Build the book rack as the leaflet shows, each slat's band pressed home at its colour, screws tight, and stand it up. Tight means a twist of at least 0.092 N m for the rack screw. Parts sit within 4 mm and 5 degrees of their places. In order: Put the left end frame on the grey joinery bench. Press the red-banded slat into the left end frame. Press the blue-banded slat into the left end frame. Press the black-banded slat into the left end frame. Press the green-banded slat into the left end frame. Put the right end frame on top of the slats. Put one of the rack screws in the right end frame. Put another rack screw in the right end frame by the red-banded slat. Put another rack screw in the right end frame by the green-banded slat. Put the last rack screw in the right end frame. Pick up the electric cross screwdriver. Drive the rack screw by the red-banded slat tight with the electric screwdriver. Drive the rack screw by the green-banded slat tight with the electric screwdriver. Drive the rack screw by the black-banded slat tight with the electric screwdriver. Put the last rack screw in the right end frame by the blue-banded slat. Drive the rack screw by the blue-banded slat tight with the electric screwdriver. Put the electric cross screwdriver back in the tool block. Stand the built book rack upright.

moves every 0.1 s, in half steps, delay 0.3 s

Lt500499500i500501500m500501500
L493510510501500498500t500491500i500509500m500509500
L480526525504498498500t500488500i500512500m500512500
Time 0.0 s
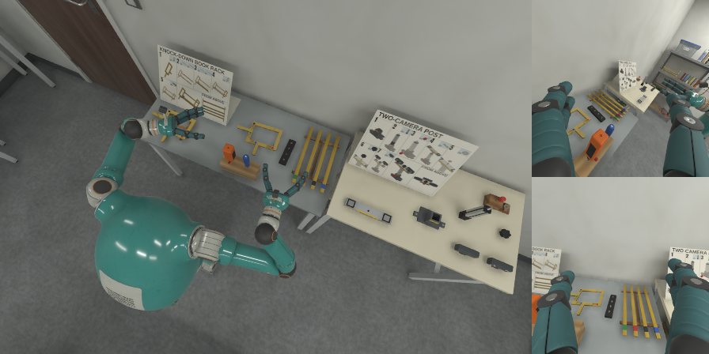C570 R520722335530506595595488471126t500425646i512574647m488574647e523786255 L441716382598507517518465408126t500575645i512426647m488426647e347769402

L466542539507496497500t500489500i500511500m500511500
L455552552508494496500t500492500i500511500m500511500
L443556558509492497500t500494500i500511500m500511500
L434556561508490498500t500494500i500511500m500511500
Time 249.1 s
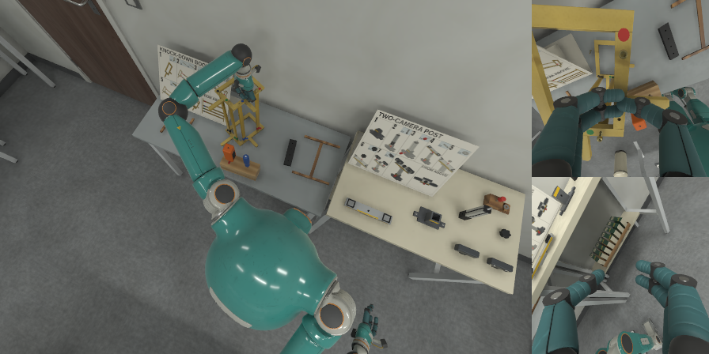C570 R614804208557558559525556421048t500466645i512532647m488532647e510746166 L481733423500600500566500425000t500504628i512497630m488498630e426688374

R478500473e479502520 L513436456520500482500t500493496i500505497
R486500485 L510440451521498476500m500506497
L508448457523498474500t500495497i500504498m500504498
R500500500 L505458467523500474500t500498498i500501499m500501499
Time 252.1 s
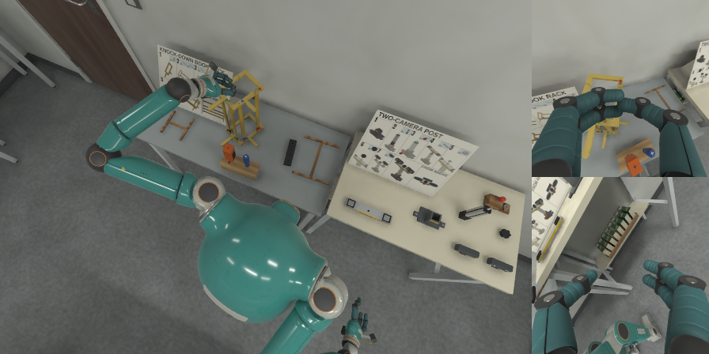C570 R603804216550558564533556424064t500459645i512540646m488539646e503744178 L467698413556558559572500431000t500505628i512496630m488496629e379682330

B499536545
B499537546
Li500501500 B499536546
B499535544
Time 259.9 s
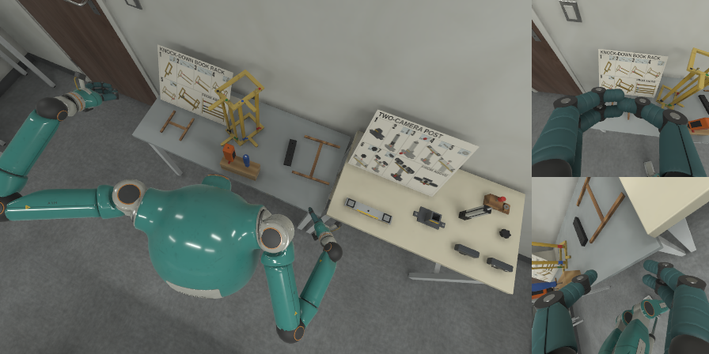C570 R558796312485570570551566445064t500459645i512540646m488539646e527746208 L363698405527558577595500467000t500505629i512496630m488497630e319682294

R462456573479488527500
R461452570475488522500
R457446570472490520500
R450444565469492517500
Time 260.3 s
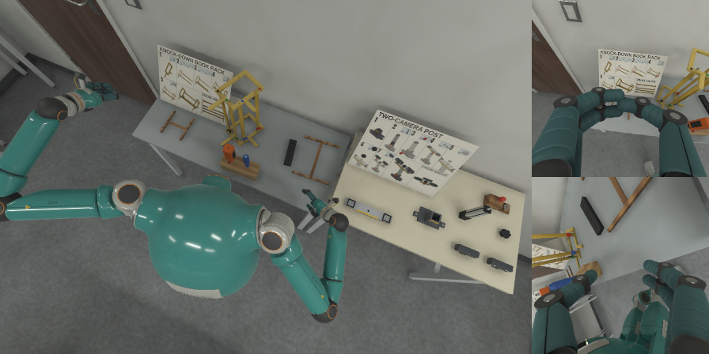C570 R550787330463573557543568441064t500459645i512540646m488539646e556749224 L363698405527558577595500467000t500505629i512496630m488497630e319682294

R445442562467494513500
R444444556467498509500
R442446552467500506500
R441452547469502503500e533450625
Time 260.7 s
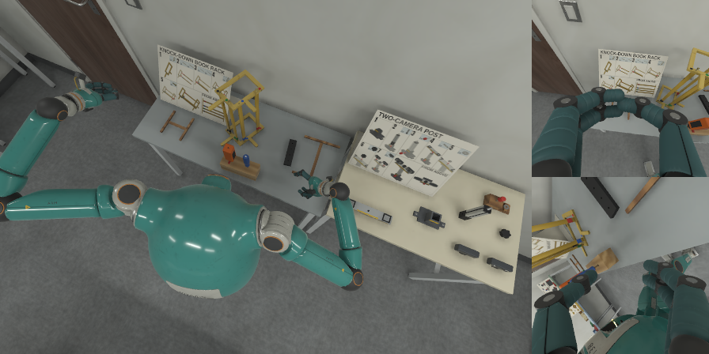C570 R539775345448577537538560430064t500459645i512540646m488539646e579744250 L363698405527558577595500467000t500505629i512496630m488497630e319682294

R444458539472506498500
R445462535476506496500e502474613
R443462534476508493500e490494617
R440464534476510493500e479502619
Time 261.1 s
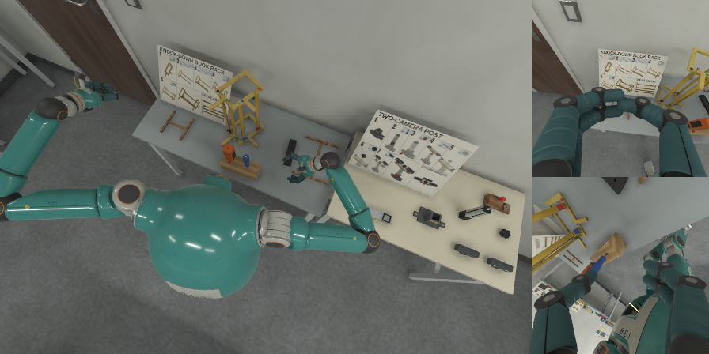C570 R526764356444581517536542417064t500459645i512540646m488539646e590732280 L363698405526558577595500467000t500505629i512496630m488497630e319682294

R433464534475514490500e467496625
R424466533474516485500
R424466530476518481500
R423470527479522481500
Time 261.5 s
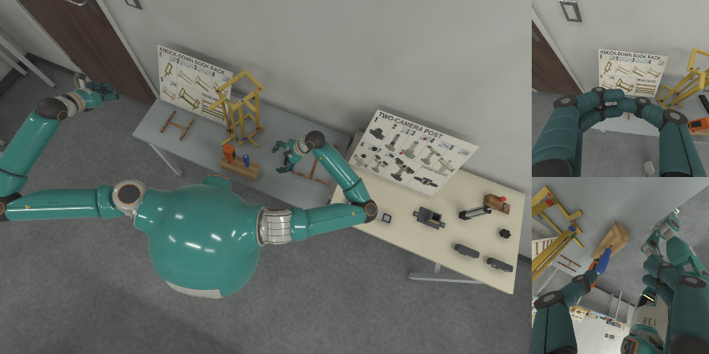C570 R514756363449586504532523408064t500459645i512540646m488539646e588728305 L363698405526558577595500467000t500505629i512496630m488497630e319682294

R424478523482524480500
R424486523486524478500
R424492523490526479500
R424498523496528478500
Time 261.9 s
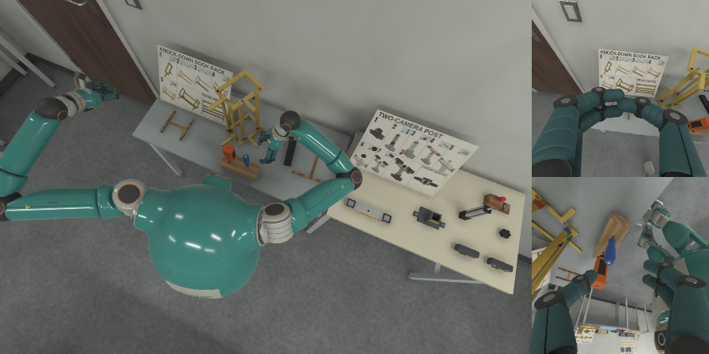C570 R497749369461592494520502402064t500459645i512540646m488539646e576725333 L363698405526558577595500467000t500505629i512496630m488497630e319682294

R426504522499528477500e425454563
R429508522501530477500e424452554
R432510521503530478500e418462548
R435512521505528479500e418464541
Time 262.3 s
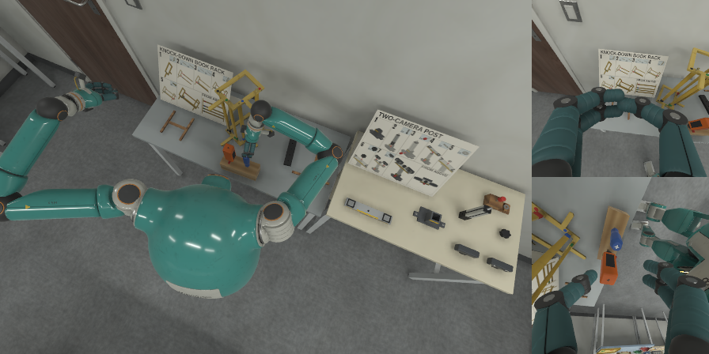C570 R481748374475597492499492400064t500459645i512540646m488539646e559719352 L363698405526558577595500467000t500505629i512496630m488497630e319682294

R444514518506524480500e424470533
R454516514505522482500e435474523
R470526508502514489500e459478513
R482534505e483492503
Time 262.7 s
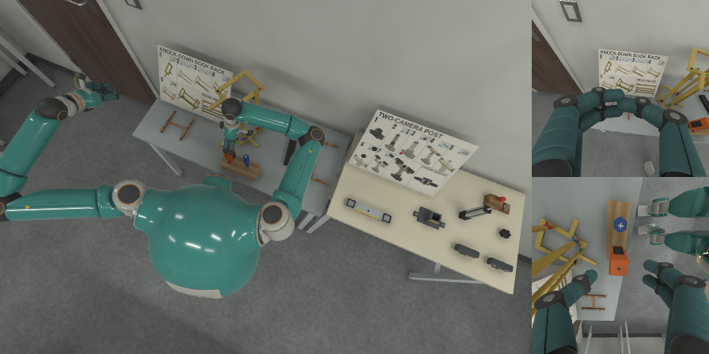C570 R466750379491600497476495403064t500459645i512540646m488539646e541710363 L363698405526558577595500467000t500505629i512496630m488497630e319682294

R494526501
R499510502
hold
R500500500
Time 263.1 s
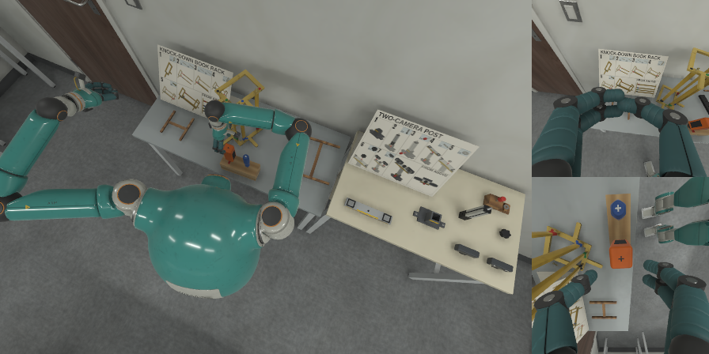C570 R459756381500600500465500406064t500459645i512540646m488539646e531706367 L363698405527558577595500467000t500505629i512496630m488497630e319682294

hold
hold
hold
hold
hold
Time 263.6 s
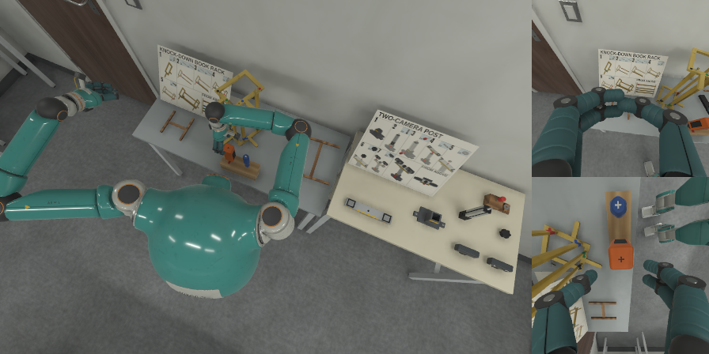C570 R459757381500600500466500406064t500459645i512540646m488539646e531706367 L363698405527558577594500467000t500505629i512496630m488497630e318682294

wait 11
R511518495503502499500t500503500i500497500m500497500
R520538489t500507500i500495500m500495500
R514548490t500503500i500498500m500498500
R504552498t500507499i500494499m500494499
R499552502t500499500i500501500m500501500
R500552500i500501500
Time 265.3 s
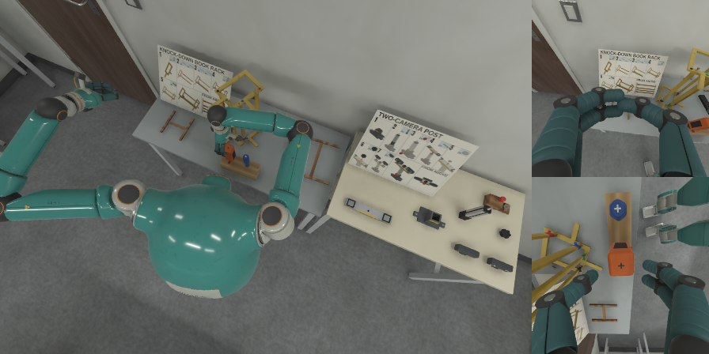C570 R461761380500600501465501406059t500461645i512538646m488537647e534708366 L363698405527558577595500467000t500505629i512496630m488497630e318682294

R501554498
R500552500
R500548500
R500540500
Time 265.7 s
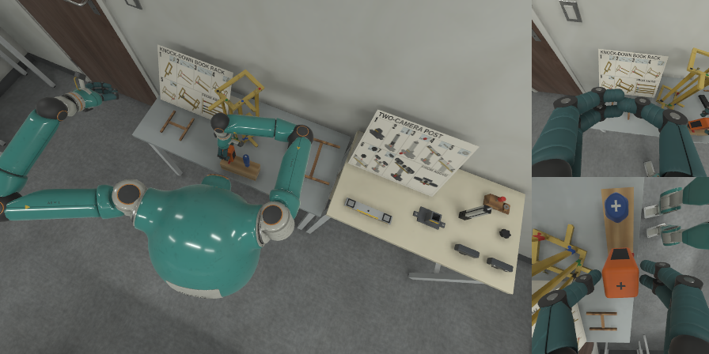C570 R461772380500600501465501406055t500464645i512536646m488536646e534715365 L363698405527558577595500467000t500505629i512496630m488497630e318682294

R500524500
hold
R500500500
hold
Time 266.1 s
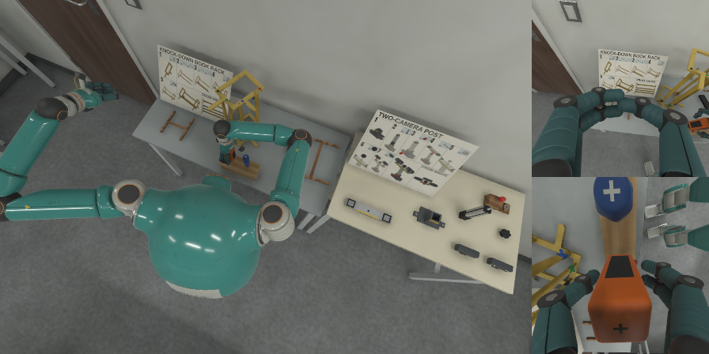C570 R461783380500600501465501406057t500462645i512537646m488537646e534721365 L363698405527558577595500467000t500505629i512496630m488497630e318682294

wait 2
Rt500507500i500493500m500493500
Rt500512500i500488500m500488500
Rt500511500i500488500m500488500
Rt500511500i500488500m500488500
Rt500504499i500497499m500498499
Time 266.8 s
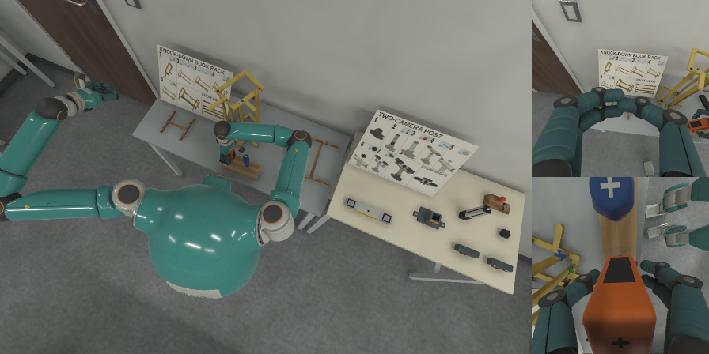C570 R461784380500600501465501406051t500466645i512533646m488534647e534722364 L363698405527558577595500467000t500505629i512496630m488497630e318682294

Rt500518494i500488496m500489496
Rt500530487i500479492m500479492
Rt500533484i500474490m500475490
Rt500534484i500473490m500473490
hold
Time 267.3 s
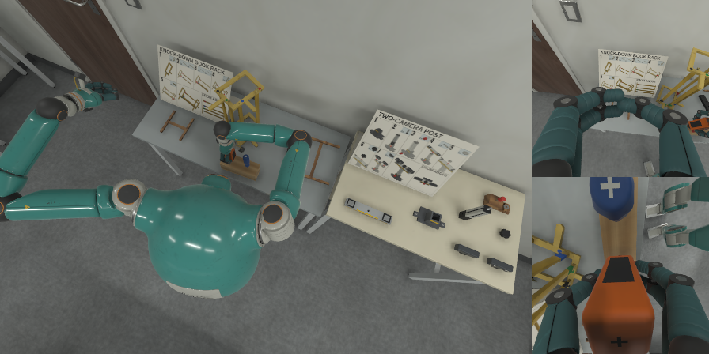C570 R461784380500600501465501406037t500472645i512527647m488527647e534722364 L363698405527558577595500467000t500505629i512496630m488497630e318682294

Ri500472490
hold
hold
hold
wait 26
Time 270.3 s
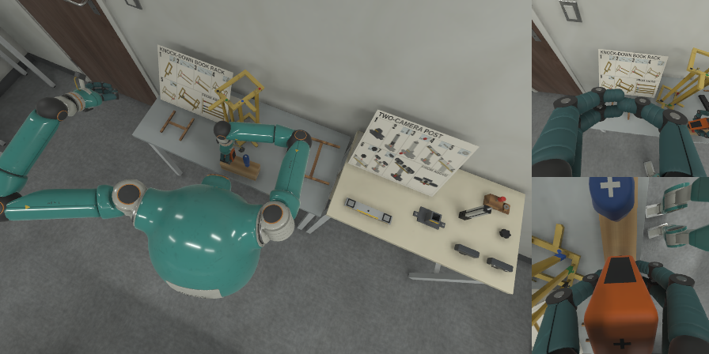C570 R461784380500600501465501406035t500474645i512526646m488526646e534722364 L363698405527558577595500467000t500505629i512496630m488497630e318682294

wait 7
Lt500503503i500497503m500497503
Lt500517513i500481514m500481514
Lt500542520i500461520m500461520
Lt500558514i500446515m500446515
Lt500549504i500452504m500452504
Lt500529497i500467496m500467496
Lt500512497i500483495m500482495
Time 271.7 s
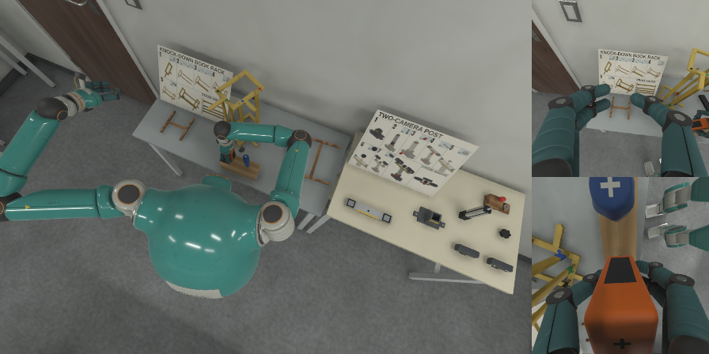C570 R461784380500600501465501406035t500474645i512526646m488526646e534722364 L363698405527558577595500467046t500532647i512470649m488470648e318682294

Lt500505498
Lt500504499
Lm500499500
hold
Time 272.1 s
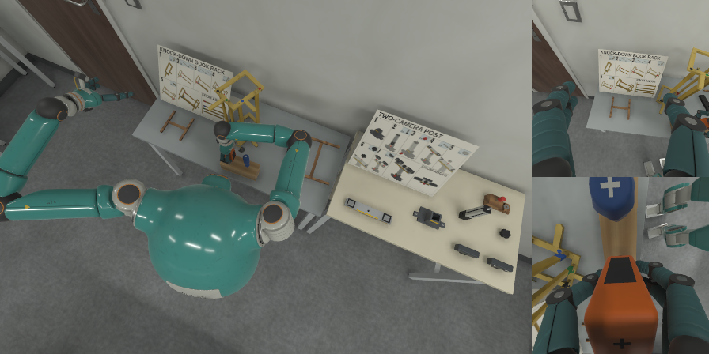C570 R461784380500600501465501406035t500474645i512526646m488526646e534722364 L363698405527558577595500467126t500572646i512428647m488428647e318682294

R500486500
R500464500
R500448500
R500440500
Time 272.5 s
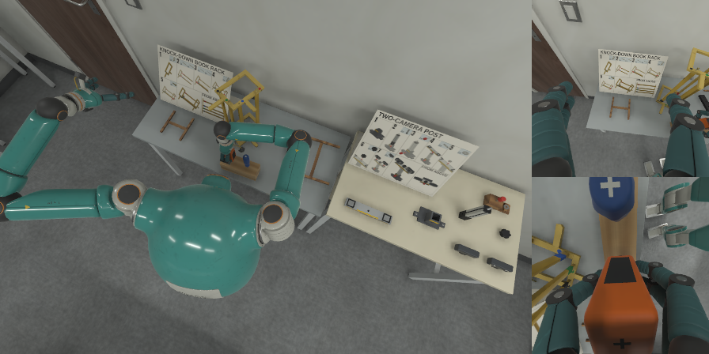C570 R461784380500600501465501406035t500474645i512526646m488526646e534722364 L363698405527558577595500467126t500575645i512426647m488426647e318682294

R500438500
R500440500
R502434497
R505424493
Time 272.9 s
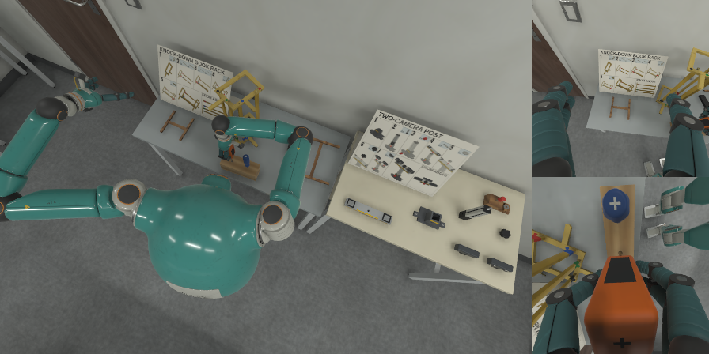C570 R461773380500600501465501406035t500474645i512526646m488526646e535716365 L363698405527558577595500467126t500575645i512426647m488426647e318682294

R511414488500498500500
R516410480500494500500
R521410476498494499500e518440491
R523408474498496499500e519420484
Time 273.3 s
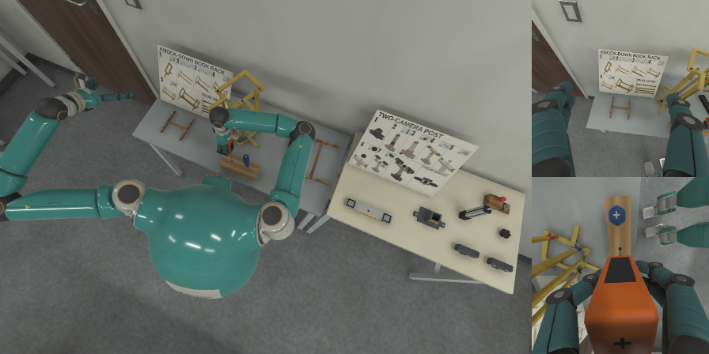C570 R462757379500600501465501406035t500474645i512526646m488526646e535708365 L363698405527558577595500467126t500575645i512426647m488426647e318682294

R524408475499498497500e518416478
R529408476499500494500e520412470
R540418474500502493500e524420465
R548422472503504492500e532420454
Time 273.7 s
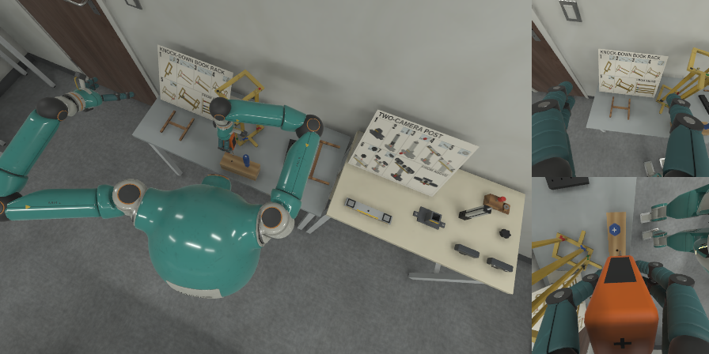C570 R467737374500600501469501405035t500474645i512526646m488526646e539694363 L363698405527558577594500467126t500575645i512426647m488426647e319682294

R551438467502504494500e539442454
R552456460503504499500e548472458
R541476465499504504500e547492467
R523484477496502509500e534498475
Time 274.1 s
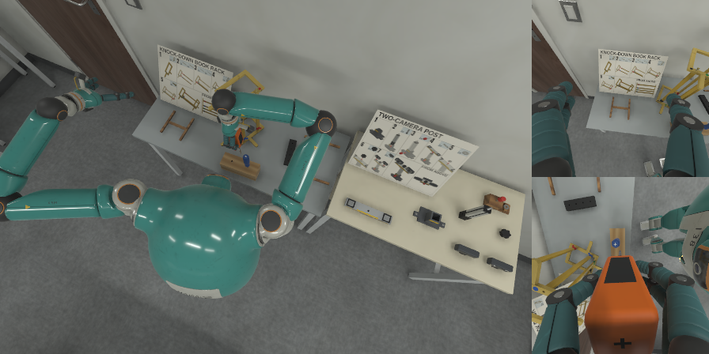C570 R476719367505600503467504406035t500474645i512526646m488526646e544676355 L363698405527558577594500467126t500575645i512426647m488426647e319682294

R508490488496502509500
R502494497
hold
hold
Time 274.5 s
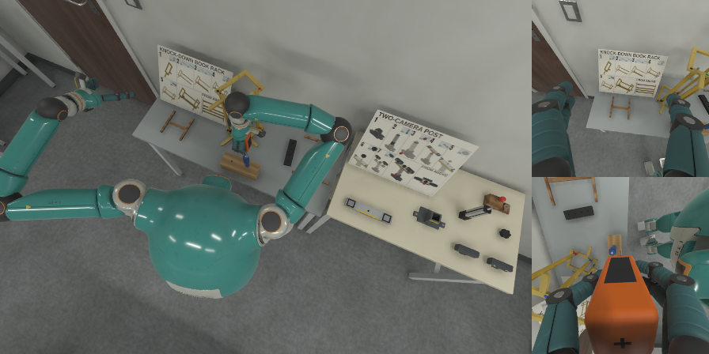C570 R484714361501600502465502406035t500474645i512526646m488526646e554672347 L363698405527558577594500467126t500575645i512426647m488426647e319682294

hold
B501501499
B503505497
B506510494
B509515491
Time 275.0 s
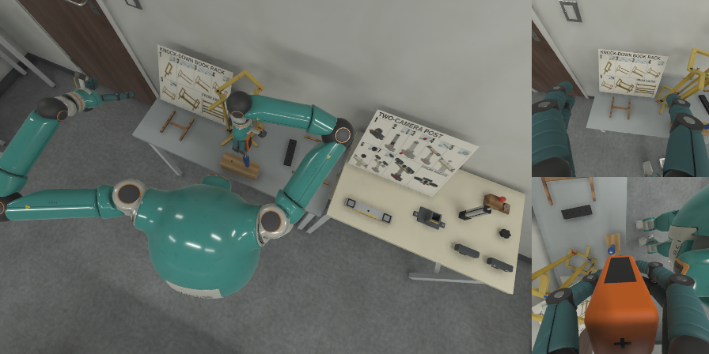C570 R484714361500600501464501407035t500474645i512526646m488526646e555673347 L363698405527558577595500467126t500575645i512426647m488426647e319682294

B511519488
B514523486
B516527483
B518530481
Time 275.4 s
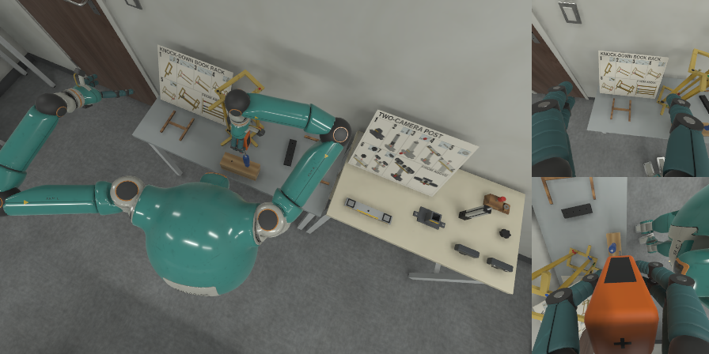C570 R482714363500600501463501407035t500474645i512526646m488526646e553673348 L362698409528558577594500466126t500575645i512426647m488426647e315682299

B520532480
B521534479
B521535478
B522536477
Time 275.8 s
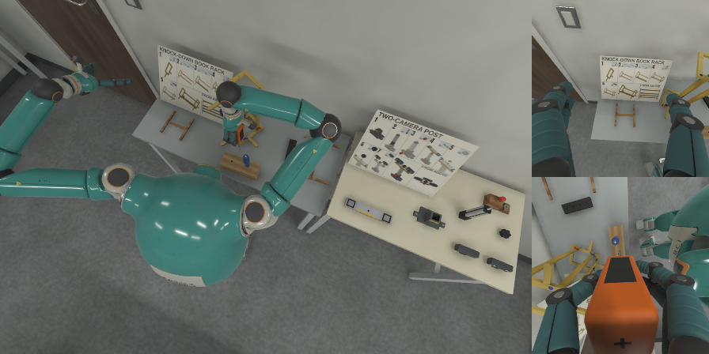C570 R475714370500600501458501409035t500474645i512526646m488526646e545673351 L358698423532558575592500461126t500575645i512426647m488426647e306682314

B522535478
B521534479
B520533479
B519532480
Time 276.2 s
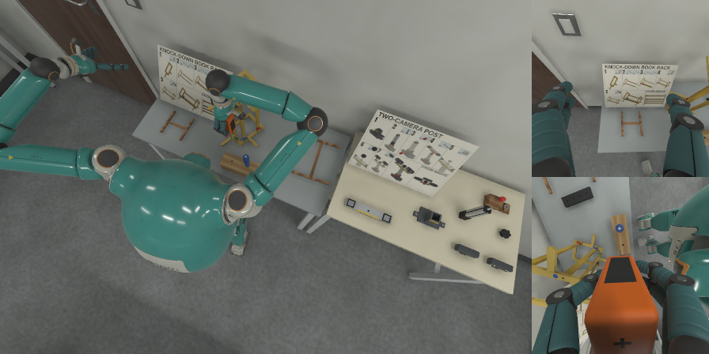C570 R467714380500600501452501412035t500474645i512526646m488526646e536673357 L353698441537558573589500455126t500575645i512426647m488426647e294682336

B518529482
B516525484
B513522486
B510517489
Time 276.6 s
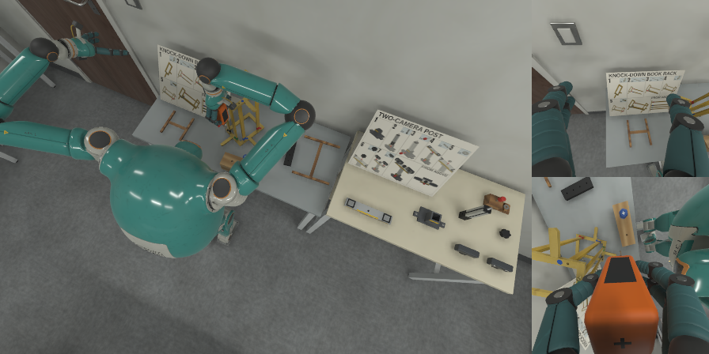C570 R460714390500600501446501416035t500474645i512526646m488526646e527673362 L350698458541558570586500449126t500575645i512426647m488426647e285682358

B508513492
B505508495
hold
hold
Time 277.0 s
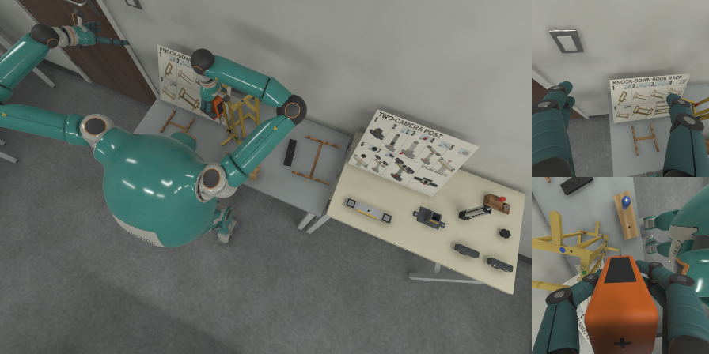C570 R455714398500600501443501418035t500474645i512526646m488526646e521673367 L349698470544558568584500445126t500575645i512426647m488426647e279682372

hold
hold
hold
R514480507498496496500 L523500501506506499500t500496500i500503500m500503500
